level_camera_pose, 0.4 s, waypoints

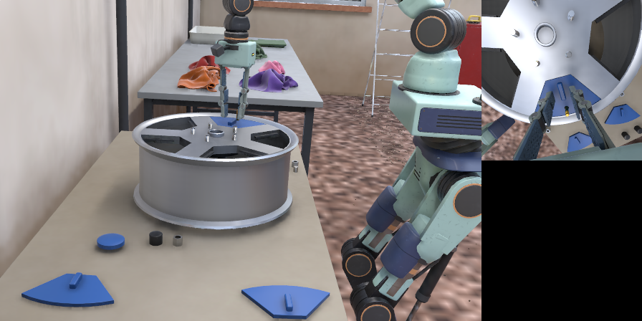R -4 348 1417, 0 100 -1, -95 0 32, 34. Base. Camera 567, 2 33 94, 100 -5 0
R499587604500600499405500532034 B500500500

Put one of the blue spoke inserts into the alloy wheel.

R504580617499600500404499528034
